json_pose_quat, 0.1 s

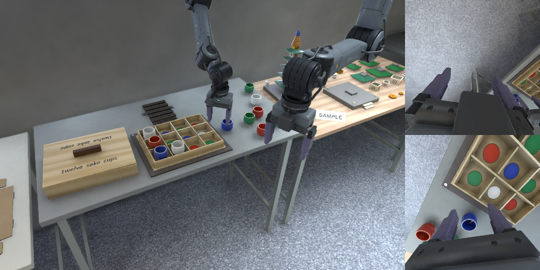R 217 -155 93, 0 0 -100, 34 -94 0, 66. L 415 207 268, 0 0 -100, 0 -100 0, 94. Base. Camera 1028 411 770, -62 -50 -61, -62 78 0
{"right": {"position": [0.217, -0.155, 0.093], "rotation": [0.002, 0.985, 0.174, 0.000], "gripper": 0.066}, "left": {"position": [0.415, 0.207, 0.268], "rotation": [0.000, 1.000, 0.000, 0.000], "gripper": 0.094}, "base": [0.000, 0.000, 0.000]}

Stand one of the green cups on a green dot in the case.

{"right": {"position": [0.167, -0.141, 0.093], "rotation": [0.001, 0.985, 0.174, -0.001]}}
